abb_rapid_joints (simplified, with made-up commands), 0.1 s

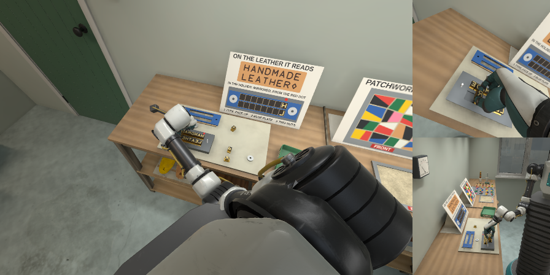R joints 15 -2 87 -22 -78 62, 508 -265 78, 8 21 -97, 54 -83 -14, 4, tips 15 34 124, 16 61 125, 7 45 63, -10 43 56, -22 42 51. Torso joints 447. Base. Head -38 55. Camera 49 -48 739, 45 -36 -82, -62 -78 0
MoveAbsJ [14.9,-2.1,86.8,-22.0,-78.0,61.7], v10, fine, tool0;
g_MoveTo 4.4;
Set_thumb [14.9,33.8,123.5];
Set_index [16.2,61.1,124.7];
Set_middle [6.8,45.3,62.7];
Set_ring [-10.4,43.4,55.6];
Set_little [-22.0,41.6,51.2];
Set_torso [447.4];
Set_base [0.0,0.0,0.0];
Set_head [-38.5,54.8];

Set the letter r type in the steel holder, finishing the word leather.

MoveAbsJ [14.8,-2.7,86.4,-21.7,-76.7,60.5], v100, fine, tool0;
g_MoveTo 0.0;
Set_thumb [16.9,51.0,117.3];
Set_index [18.5,44.7,118.9];
Set_middle [6.7,44.6,62.7];
Set_ring [-10.6,43.7,55.4];
Set_little [-21.4,41.1,51.5];
Set_base [0.1,0.1,0.0];
